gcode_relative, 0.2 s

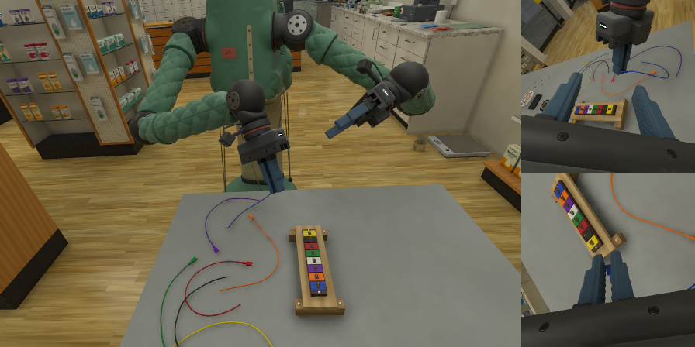R 880 252 927, 45 36 -82, -25 -83 -50, 8. L 790 378 1032, 56 -77 -32, -70 -22 -68, 60. Camera 1368 328 1300, -81 -18 -56, -17 98 -7

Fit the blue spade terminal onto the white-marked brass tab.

T1 G91 G1 X-4.0 Y3.8 Z11.9 A5.9 B3.4 C-3.3 S0.2
T2 G91 G1 X0.0 Y-0.1 Z0.0
